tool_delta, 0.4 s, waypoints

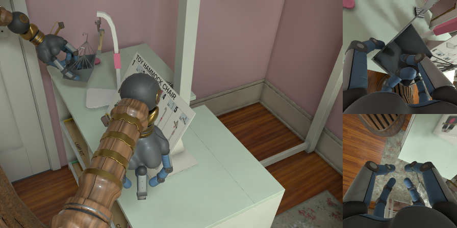R -42 745 605, -1 100 0, 99 1 13, 43, tips 0 -31 178, 31 0 179, 0 31 179, -31 0 179. L -362 892 1321, 64 76 12, 74 -65 16, 0, tips 0 15 179, 67 0 180, 0 26 113, -68 0 180. Base. Camera 1038, 3 65 76, 100 -5 0

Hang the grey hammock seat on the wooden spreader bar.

R500500500500500500499t500500500i500500500m500499500r501500500 L474516484511504504501i486500499m500500500r513500499 B500500500
